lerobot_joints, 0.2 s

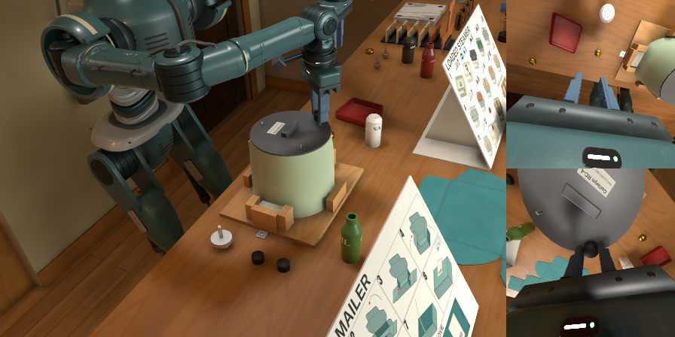R joints 95 8 -90 75 -85 91 -161, 495 16 206, 0 1 -100, -74 68 1, 26. L joints 106 58 -94 108 -79 97 -130, 427 268 255, -1 1 -100, 0 -100 -1, 30. Torso joints 394. Base. Camera 882 -836 761, -45 66 -60, 86 50 -10
{"right_j1.pos": 95.0, "right_j2.pos": 8.1, "right_j3.pos": -90.5, "right_j4.pos": 74.8, "right_j5.pos": -84.8, "right_j6.pos": 91.2, "right_j7.pos": -160.7, "right_grip.pos": 24, "left_j1.pos": 105.8, "left_j2.pos": 58.4, "left_j3.pos": -93.7, "left_j4.pos": 108.2, "left_j5.pos": -78.9, "left_j6.pos": 97.4, "left_j7.pos": -129.8, "left_grip.pos": 28, "t1.pos": 394.0, "forward.pos": 0.0, "left.pos": 0.0, "turn_left.pos": 0.0}

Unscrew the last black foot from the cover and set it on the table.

{"right_j1.pos": 97.0, "right_j2.pos": 13.1, "right_j3.pos": -89.6, "right_j4.pos": 76.6, "right_j5.pos": -83.4, "right_j6.pos": 93.1, "right_j7.pos": -152.2, "right_grip.pos": 0, "left_j1.pos": 105.8, "left_j2.pos": 58.3, "left_j3.pos": -93.7, "left_j4.pos": 108.2, "left_j5.pos": -78.8, "left_j6.pos": 97.4, "left_j7.pos": -129.7, "left_grip.pos": 28, "t1.pos": 393.9, "forward.pos": 0.0, "left.pos": 0.0, "turn_left.pos": 0.0}
